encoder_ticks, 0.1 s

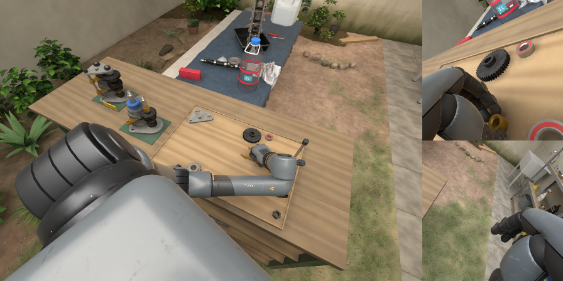R joints 5 135 -29 134 70 -17 63, 486 -381 331, 0 0 -100, 100 0 0, 96, tips 17 -13 122, 29 106 123, 6 107 125, -18 107 121. L joints 16 13 -44 79 -21 -92 106, 536 170 27, 5 9 -99, -50 -86 -10, 21, tips 17 -28 123, 25 -66 124, 6 -66 124, -13 -40 66. Torso joints 815. Base. Head 43 54. Camera 103 49 721, 43 40 -81, 68 -73 0
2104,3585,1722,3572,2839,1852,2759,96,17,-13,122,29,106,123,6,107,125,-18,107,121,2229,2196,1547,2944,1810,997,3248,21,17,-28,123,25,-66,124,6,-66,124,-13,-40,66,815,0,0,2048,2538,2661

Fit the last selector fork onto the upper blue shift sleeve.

2104,3585,1722,3572,2839,1853,2759,96,17,-13,122,29,106,124,6,107,125,-18,107,121,2230,2197,1549,2947,1810,994,3246,0,20,-54,114,24,-52,120,6,-53,119,-13,-40,64,815,0,0,2048,2538,2661
